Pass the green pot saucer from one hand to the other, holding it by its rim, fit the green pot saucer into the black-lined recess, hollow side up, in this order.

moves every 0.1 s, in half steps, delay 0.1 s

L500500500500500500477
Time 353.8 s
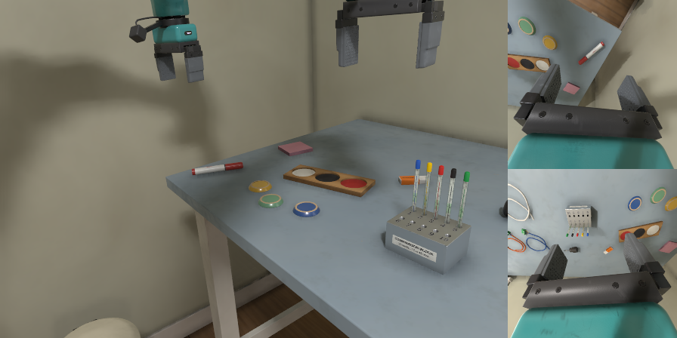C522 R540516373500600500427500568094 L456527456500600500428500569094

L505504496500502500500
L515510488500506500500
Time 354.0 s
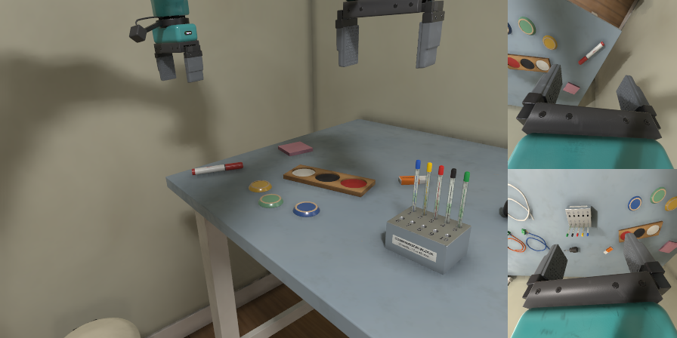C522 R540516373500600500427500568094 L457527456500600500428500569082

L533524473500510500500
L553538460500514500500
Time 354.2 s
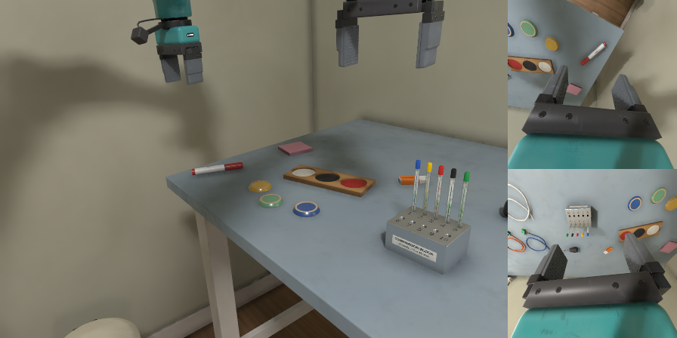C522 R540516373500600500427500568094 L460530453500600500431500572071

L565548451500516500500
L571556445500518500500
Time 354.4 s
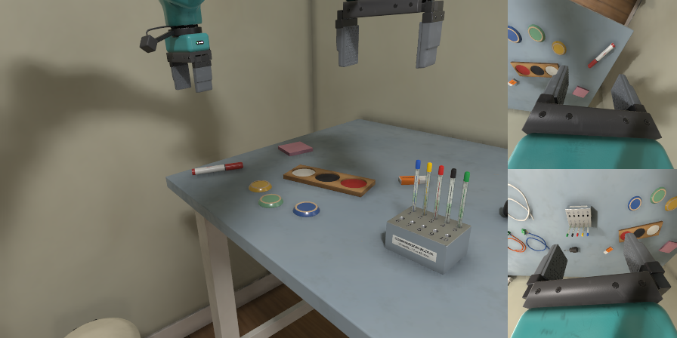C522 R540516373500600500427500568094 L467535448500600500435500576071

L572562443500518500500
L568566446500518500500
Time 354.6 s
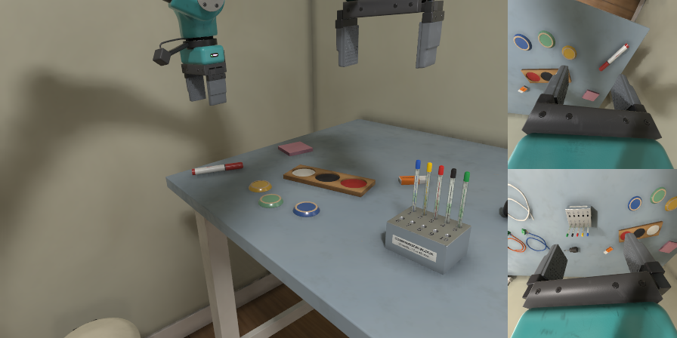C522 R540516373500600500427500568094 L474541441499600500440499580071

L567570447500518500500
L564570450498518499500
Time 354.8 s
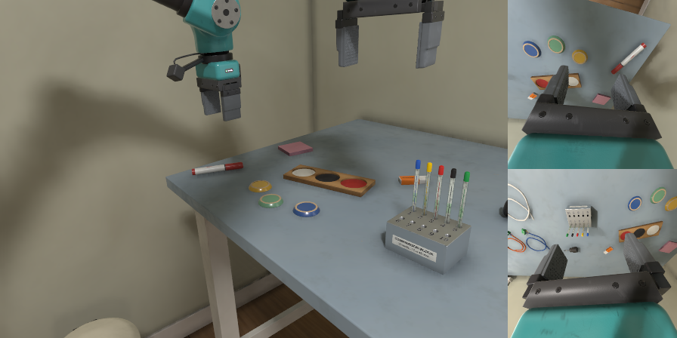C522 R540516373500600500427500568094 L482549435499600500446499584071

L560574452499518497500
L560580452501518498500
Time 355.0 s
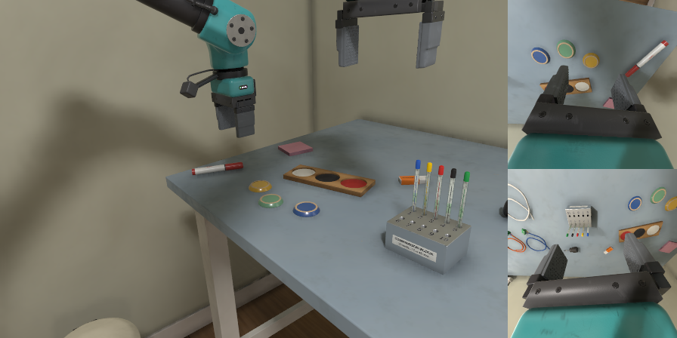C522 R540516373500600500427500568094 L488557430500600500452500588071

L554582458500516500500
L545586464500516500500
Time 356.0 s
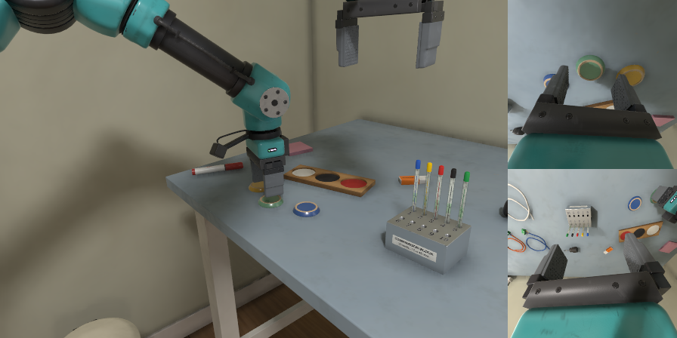C522 R540516373500600500427500568094 L499581421500600499471501596071

hold
L503504499
L505512499
L505526499
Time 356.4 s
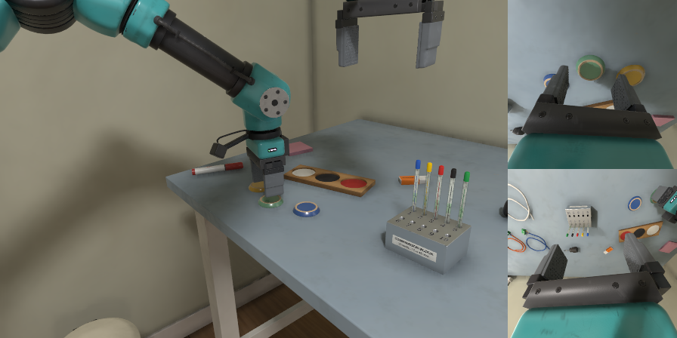C522 R540516373500600500427500568094 L500582421500600499471501596071

L504536500
L503536499
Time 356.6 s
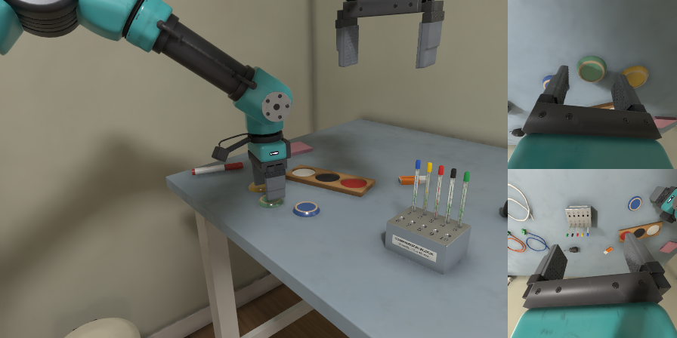C522 R540516373500600500427500568094 L500585421500600499471501596071

L501526498
L500514500
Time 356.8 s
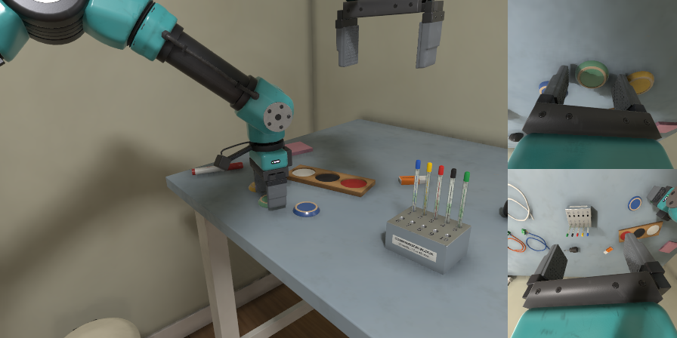C522 R540516373500600500427500568094 L500589421500600499471501596071

L500506500
hold
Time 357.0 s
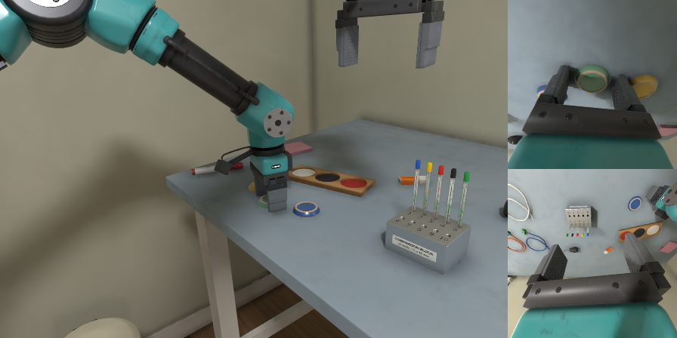C522 R540516373500600500427500568094 L500590421500600500471500596071

L500502500
L500502500500500500500
hold
L500502500500500500479
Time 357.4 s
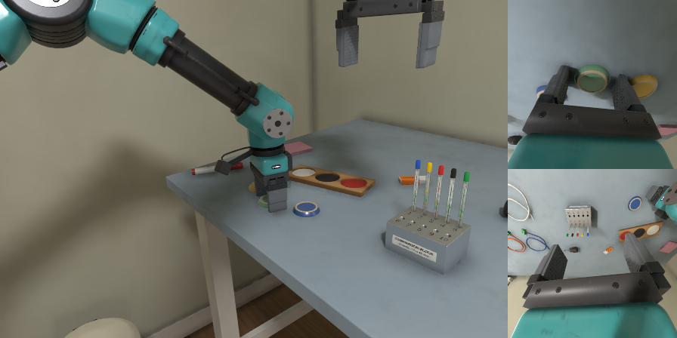C522 R540516373500600500427500568094 L500590421500600500471500596071

hold
hold
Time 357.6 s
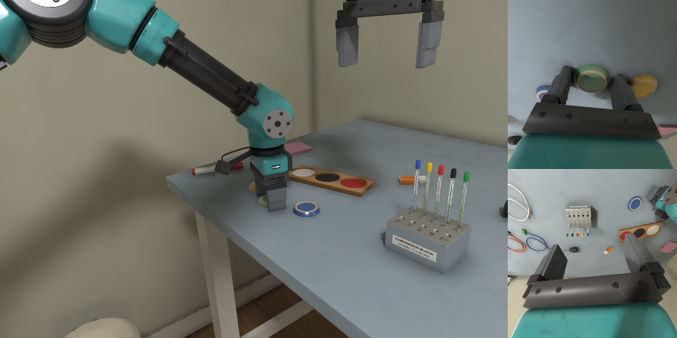C522 R540516373500600500427500568094 L500590421500600500471500596056

hold
hold
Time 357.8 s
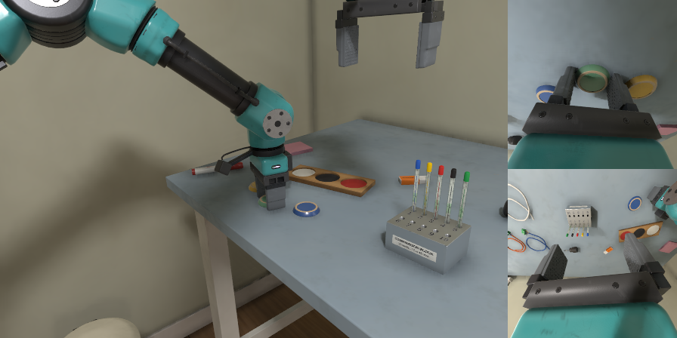C522 R540516373500600500427500568094 L500590421500600500471500596054

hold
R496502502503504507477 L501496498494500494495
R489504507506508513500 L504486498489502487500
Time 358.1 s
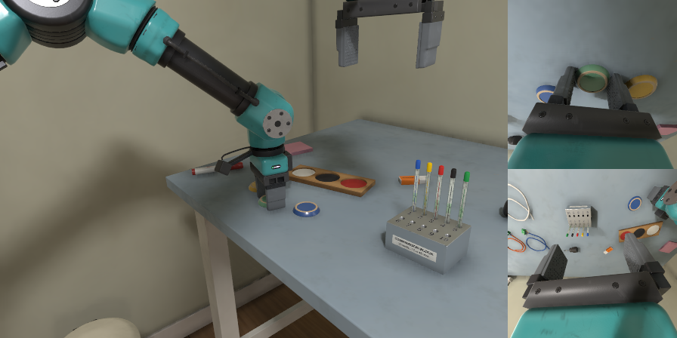C522 R539516373498600501428498569088 L501590421501600498471502596054

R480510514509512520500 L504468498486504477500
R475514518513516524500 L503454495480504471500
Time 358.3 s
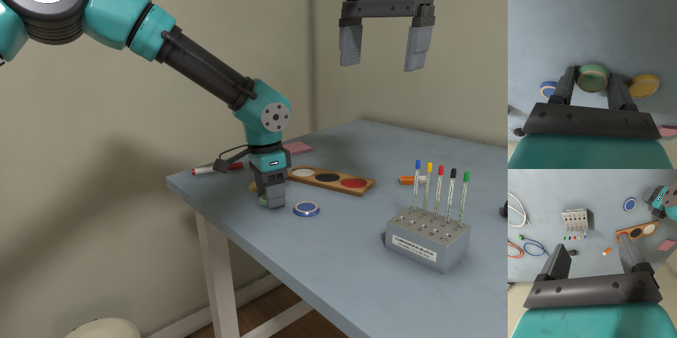C522 R537517374491600505431491572071 L501587420509599493473509596054

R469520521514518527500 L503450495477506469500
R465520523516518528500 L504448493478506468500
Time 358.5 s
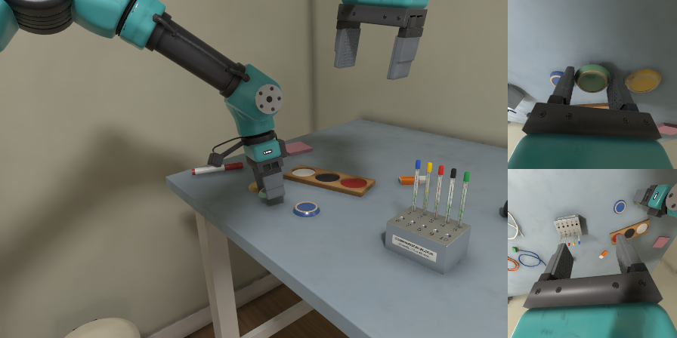C522 R534519377482598511438480576071 L501581420520597484477520595055

R464520525516518528500 L504448493478504468500
R465522523514518530500 L502446492478506468500
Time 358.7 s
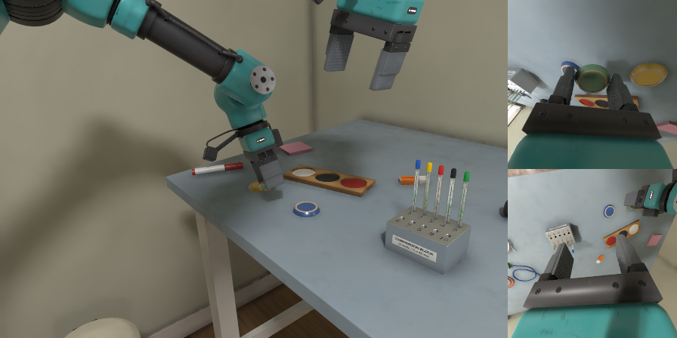C522 R530522379473594518446469578071 L502576419532592476481531593054

R464524525514518530500 L500446493478506468500
R465522523514518530500 L498446492476506467500
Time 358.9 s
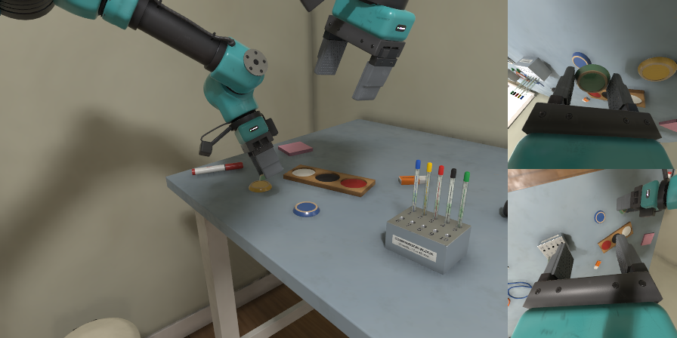C522 R526524382464590525455459580071 L502570418542585468487540591054

R467522524514518530500 L497446489475506468500
R467522524514518530500 L496446488477506469500
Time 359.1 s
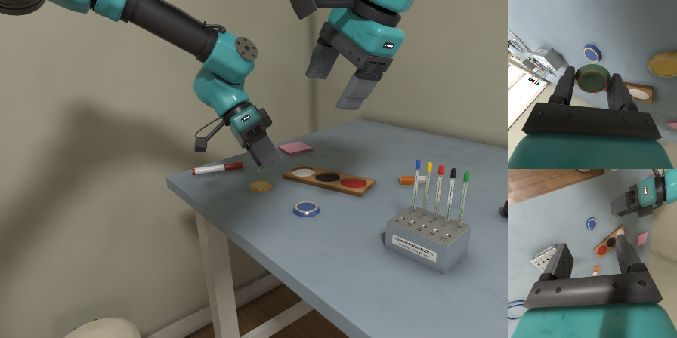C522 R522527385456584533466451580071 L501564417550577460494549587054

R464520525516518528500 L494444487478506468500
R467520524516518528500 L494446487476506467500
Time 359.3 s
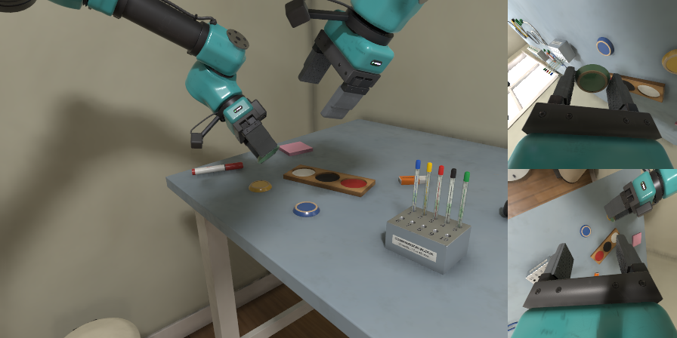C522 R518529388450577541477443579071 L501559415558567453502556583054

R467518524514518527500 L491446488476506467500
R465518526514518527500 L489448487478506468500
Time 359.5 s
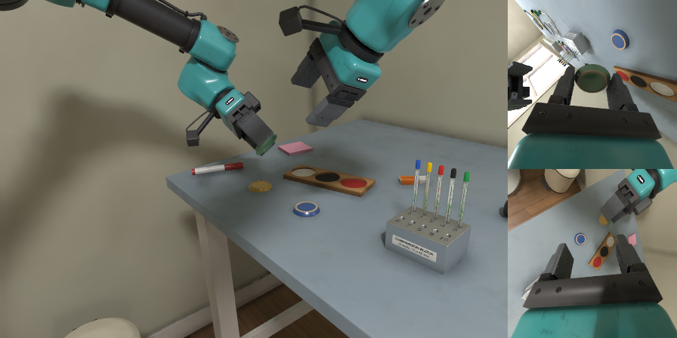C522 R515531390446569548489437577071 L500553414564555447511563577054

R465516526514518530500 L488448485478506468500
R468516525514518530500 L486448484476506467500
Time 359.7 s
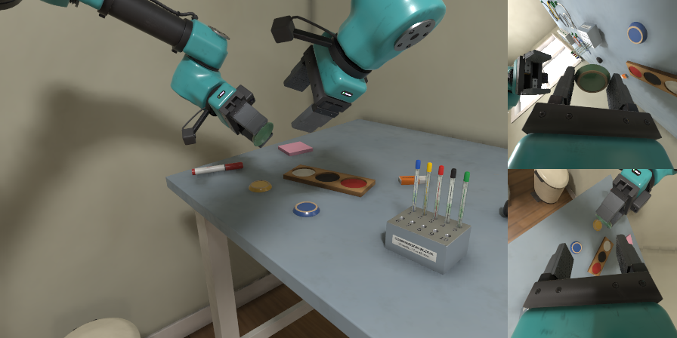C522 R511533393442560556501432574071 L499547412569542442520567572054

R467512527516518528500 L486450484476506467500
R466510529516518528500 L486452484478506468500
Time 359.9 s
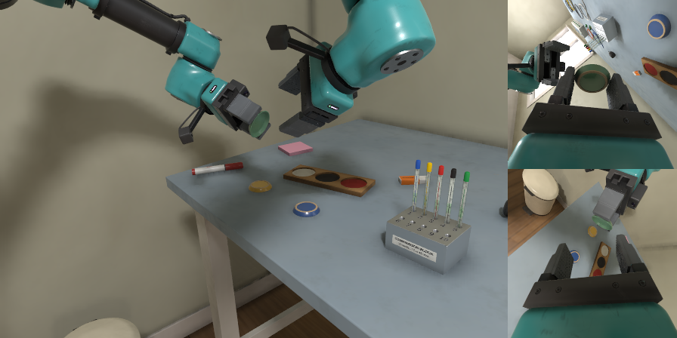C522 R508534396441553561510430571071 L498543411572532438527569567054

R469504528514518530500 L487458487478508468500
R473502525514518530500 L489468491477506469500
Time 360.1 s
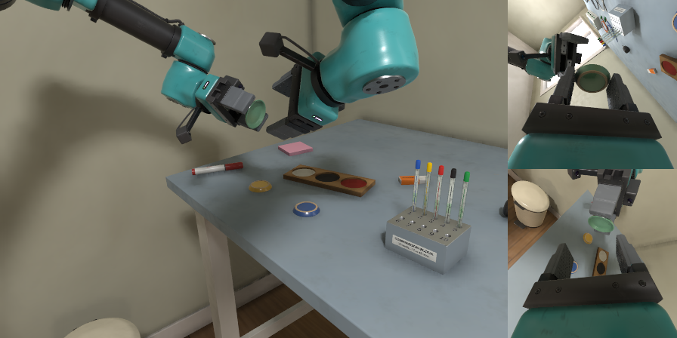C522 R504535400440540569526428564071 L496537409573515434539571559054

R479500522516518528500 L494482494481504477500
R486496515514516527500 L498492496491504488500
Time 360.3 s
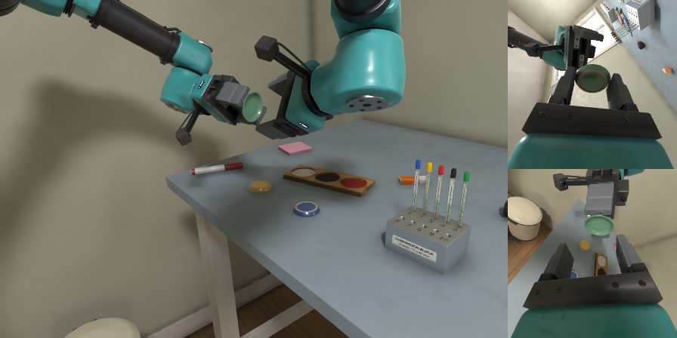C522 R501535402441529575538428558071 L495535409574503432546571553054

R495496509509512520500 L498498499497502493500
R498498503505506510500
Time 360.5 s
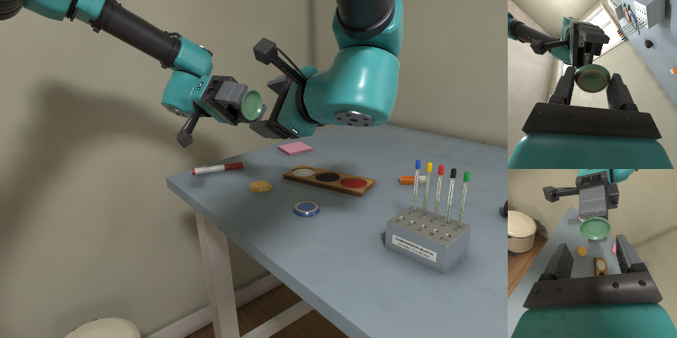C522 R500534403443522579546429553071 L495534408573500432548571552054

R500500500504502505500
hold
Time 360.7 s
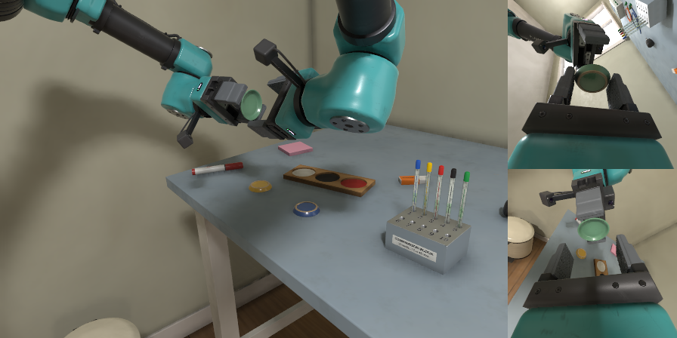C522 R500534403443520580548429551071 L495534409573500432549571552054

R500500500
hold
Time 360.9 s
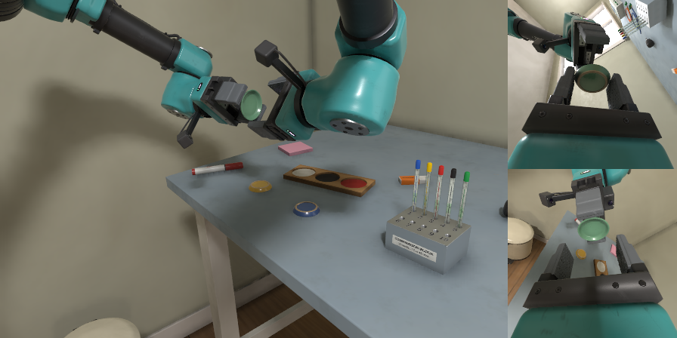C522 R500534403443519580548429551071 L495534409573500432549571552054

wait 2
R499502506
R496504514
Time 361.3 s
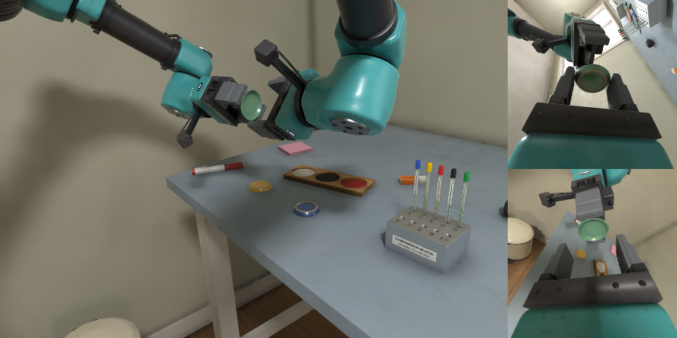C522 R500534403443519580548429551071 L495534408573500432549571552054

R492508525498500499500
R490510531
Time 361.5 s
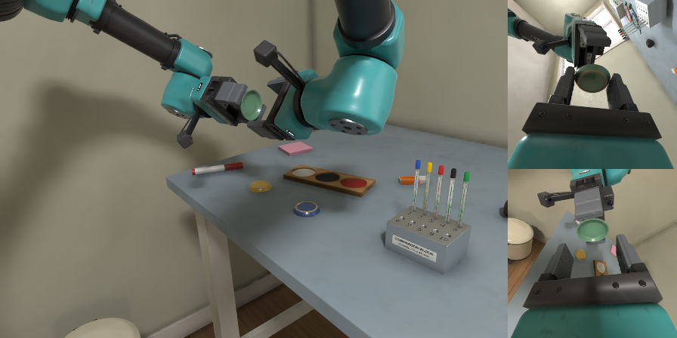C522 R500535406443519580548429552071 L495534408573500432549571552054

R487508529498498499500
R487502520499498497500
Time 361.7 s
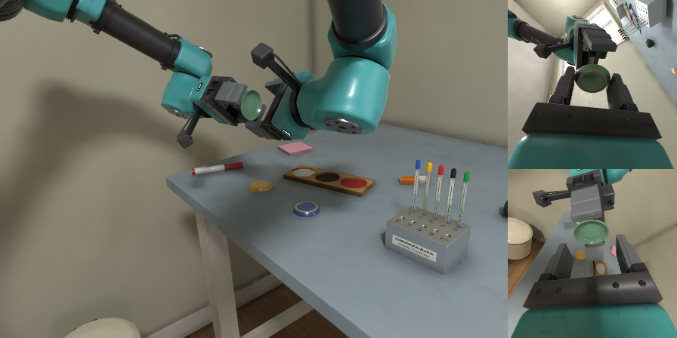C522 R499536408443520580548429552071 L495534409573500432549571552054

R491500511
R496500502
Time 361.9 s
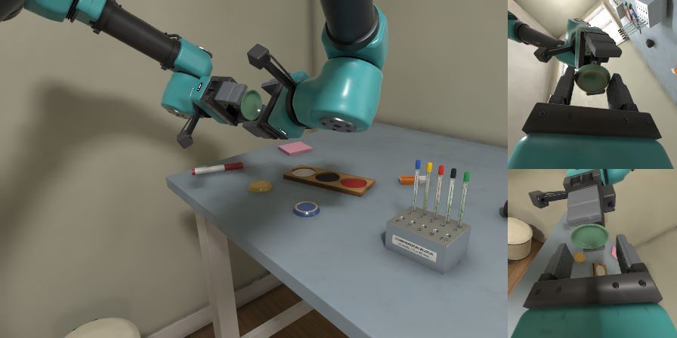C522 R497536411443521579547429553071 L495534408573500432549571552054

hold
hold
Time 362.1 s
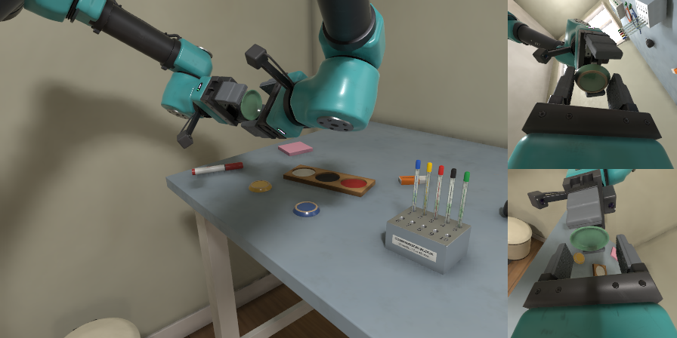C522 R497536411443521579547429553071 L495534408573500432549571552054

hold
R500500500500500500479
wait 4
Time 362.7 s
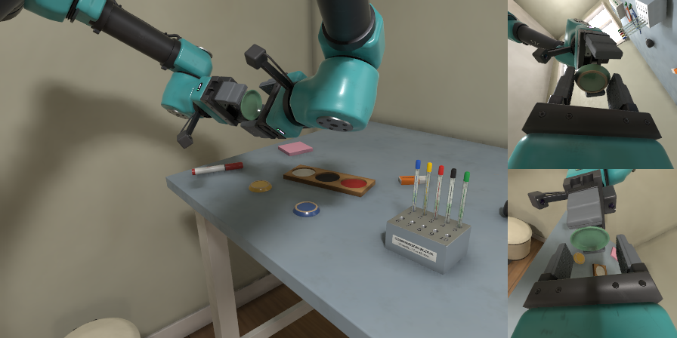C522 R497536411443521579547429553071 L495534409573500432549571552054

hold
hold
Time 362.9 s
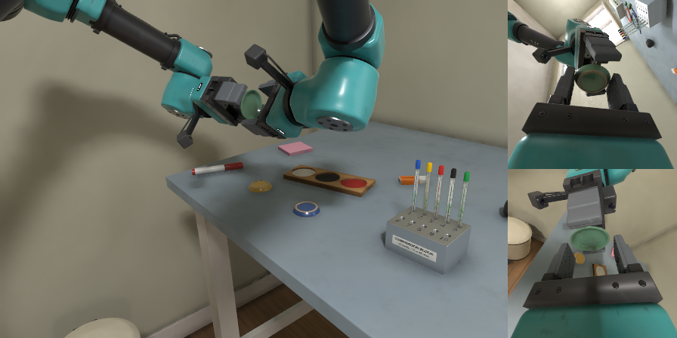C522 R497536411443521579547429553055 L495534409573500432549571552054

hold
hold
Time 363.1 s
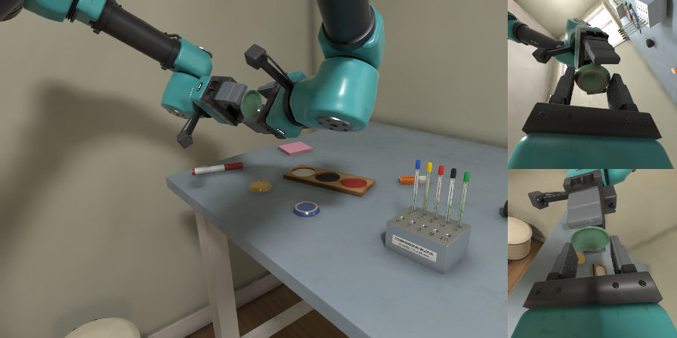C522 R497536411443521579547429553054 L495534409573500432549571552054

hold
R500500500500500500495
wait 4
L500500500500500500517
hold
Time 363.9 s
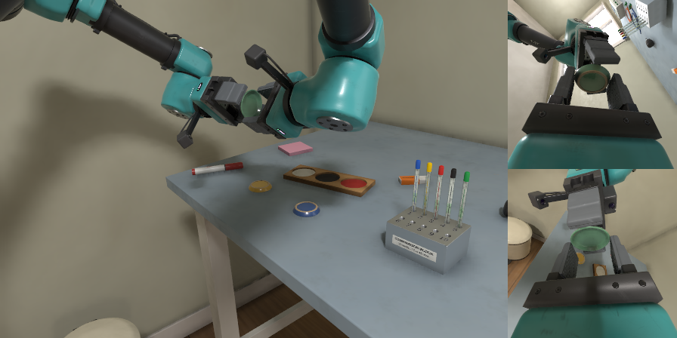C522 R497536411443521579547429553054 L495534409573500432549571552058

hold
hold
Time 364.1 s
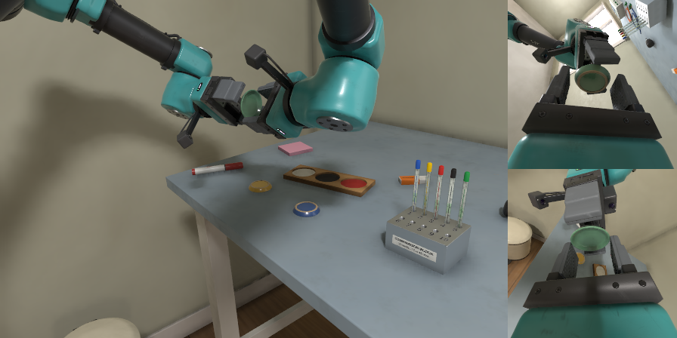C522 R497536411443521579547429553054 L495534409573500432549571552071

R503502499498498496500 L495500504
R507504497496496491500 L487500511
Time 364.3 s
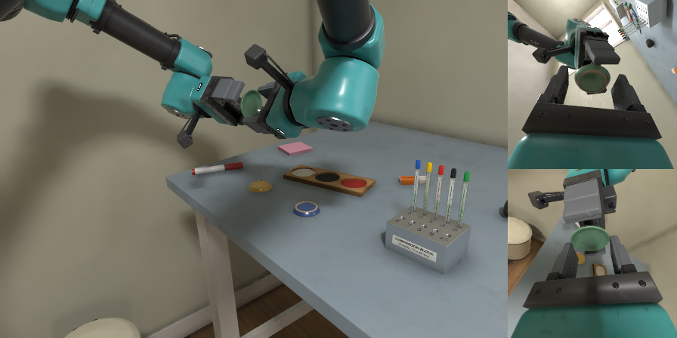C522 R497536411443522579546429553054 L495534409573500432549571552071

R513508498494494482500 L469496523
R524514503491490473500 L448490536
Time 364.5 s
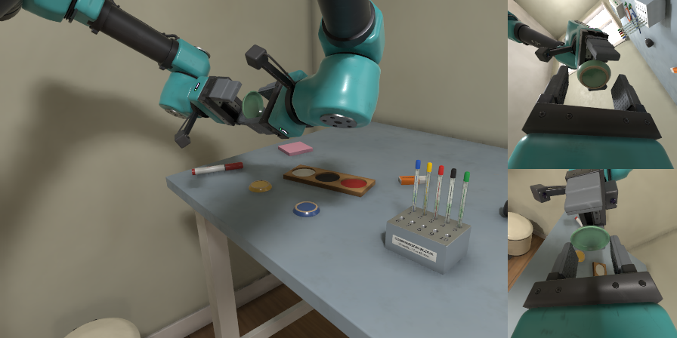C522 R498537411442525578542428555054 L493534410573500432549571551071

R530520512487486468500 L431484540
R532526520486486466500 L424476536
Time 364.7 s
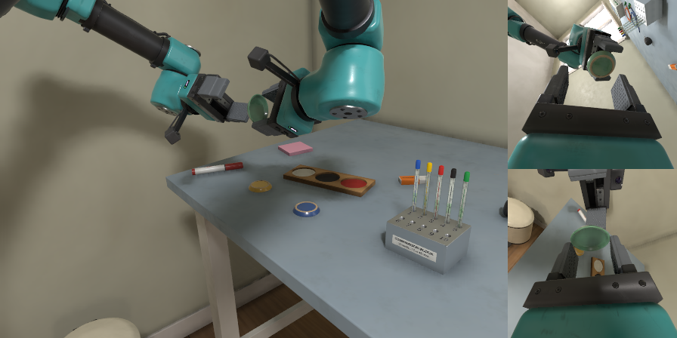C522 R502539412442538572528426561054 L484532416573500432548571552071

R532530524488488467500 L431472528
R530532528488488467500 L447476517
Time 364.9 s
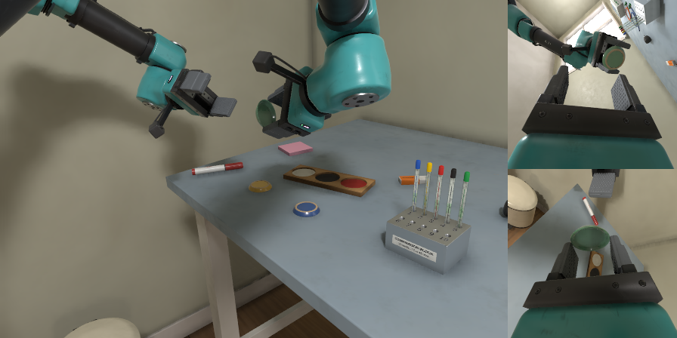C522 R505542414444548568516426566054 L477529419573500432548571552071

R531532530487486464500 L465484507
R531532530487486464500 L483490501
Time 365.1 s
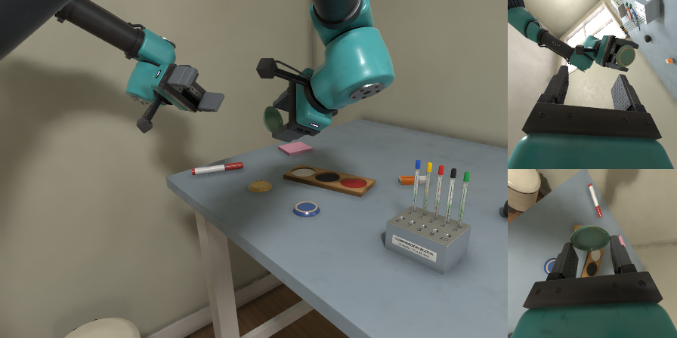C522 R508545417446556563506428569054 L473528420573500432548571552071

R529532529488488467500 L495496501
R529532529488488467500
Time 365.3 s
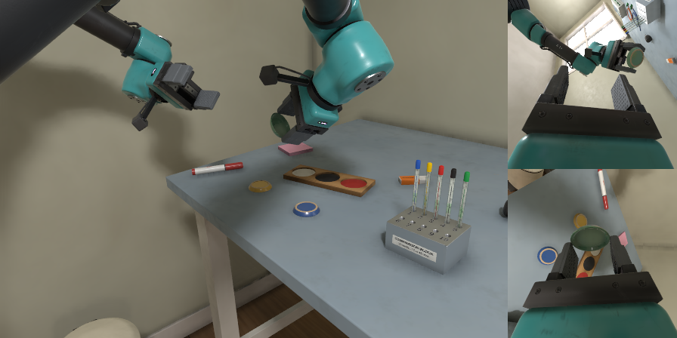C522 R512549421452568556490432573054 L472527420573500432549571552071

R528532531488486467500
R528532531488486467500
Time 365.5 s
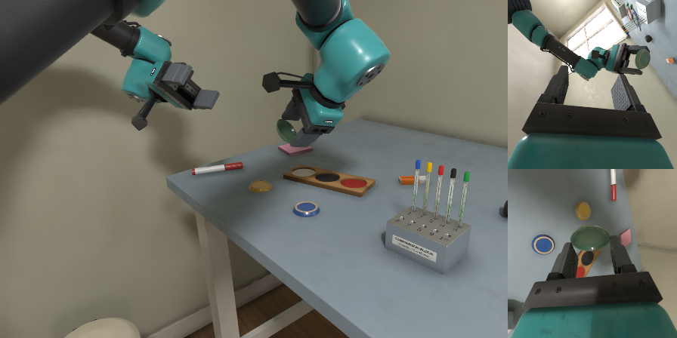C522 R515552424458576551478438575054 L472527420573500432549571552071

R527534528489488465500
R526534530489488465500
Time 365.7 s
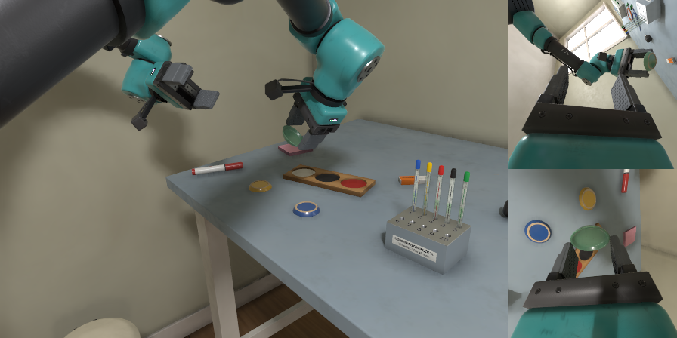C522 R518556427466583545467445576054 L472527420573500432549571552071

R526534530488486467500
R527536528488486467500
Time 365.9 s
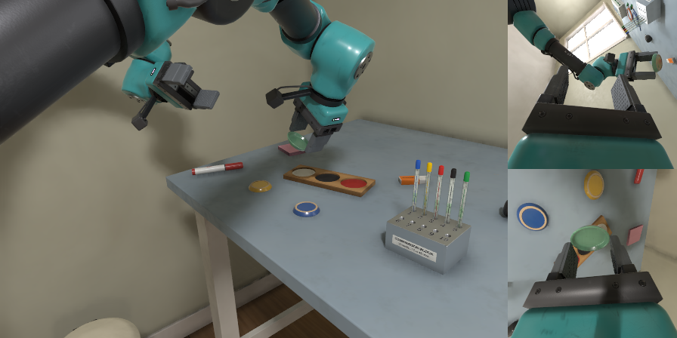C522 R521559430473587541459451577054 L472527420573500432549571552071

R525536527488488467500
R525536527489486465500
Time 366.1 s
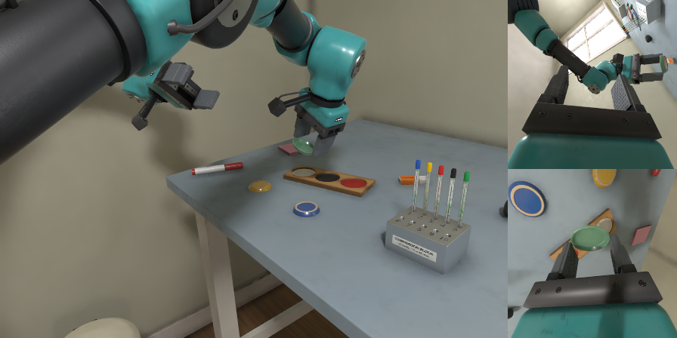C522 R524563433484593534447463576054 L472527420573500432549571552071

R527536526489486465500
R527536526489486465500
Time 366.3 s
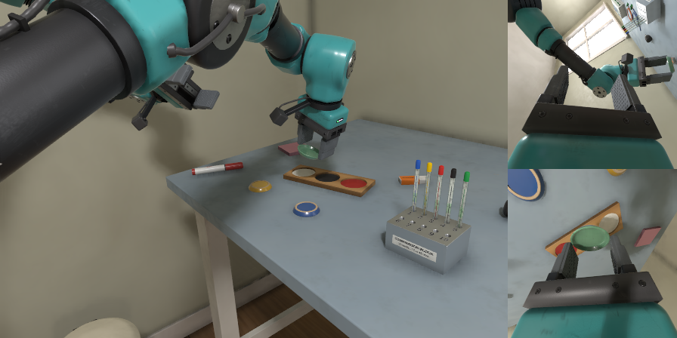C522 R527567436495595529439474575054 L472527420573500432549571552071

R522534521488488467500
R518528513488488467500
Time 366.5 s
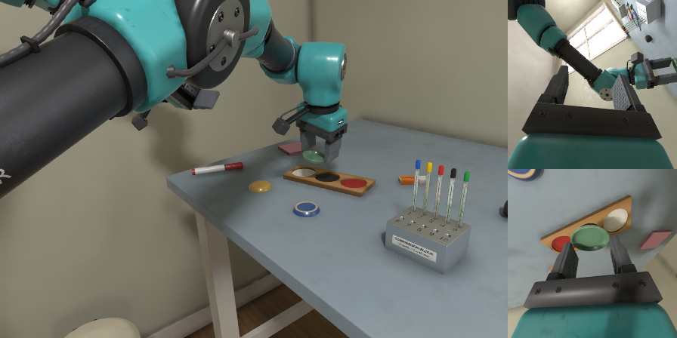C522 R530570438505597525433485573054 L472527420573500432549571552071

R512520507490488470500
R507510504493492481500
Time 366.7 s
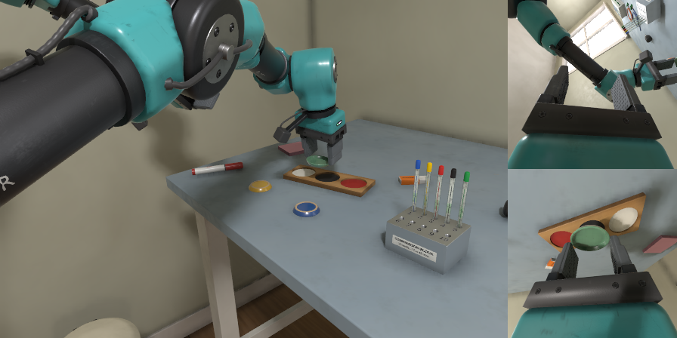C522 R531572439513597522429494570054 L472527420573500432549571552071

R503504502496496491500
hold
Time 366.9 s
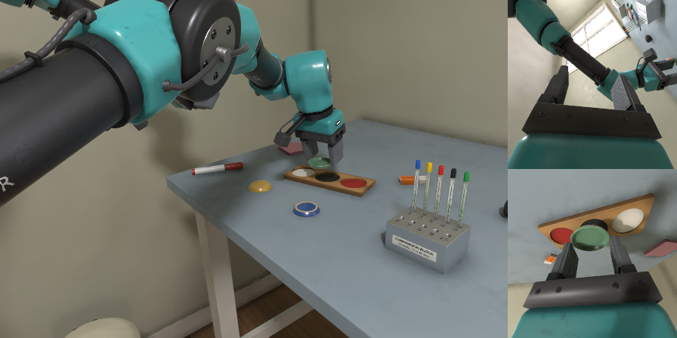C522 R532573439519596520427500569054 L472527420573500432549571552071

hold
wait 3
R504502505
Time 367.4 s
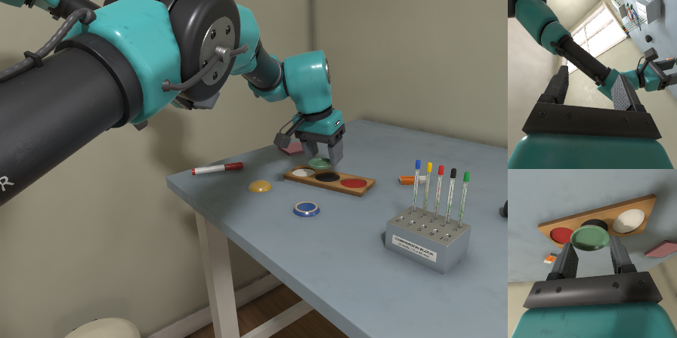C522 R532573439519596520427500569054 L472527420573500432549571552071

R510504511
R515514521501500498500
